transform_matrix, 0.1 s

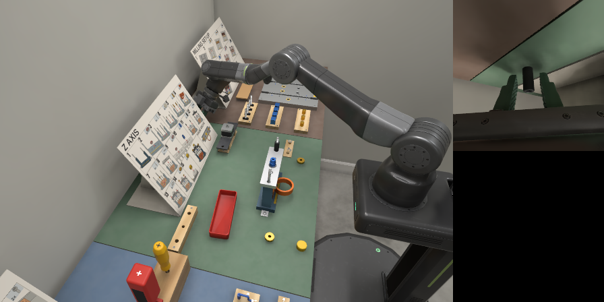R 815 -251 27, 41 49 -77, -77 64 0, 32. Base. Camera 388 728 811, 21 -71 -67, -96 -27 -2
matrix: -0.492 -0.769 0.409 0.815 -0.590 0.639 0.493 -0.251 -0.640 0.001 -0.768 0.027; gripper: 0.032
base: 0.000 0.000 0.000

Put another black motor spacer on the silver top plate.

matrix: -0.492 -0.769 0.409 0.815 -0.590 0.640 0.493 -0.251 -0.640 0.001 -0.768 0.028; gripper: 0.000
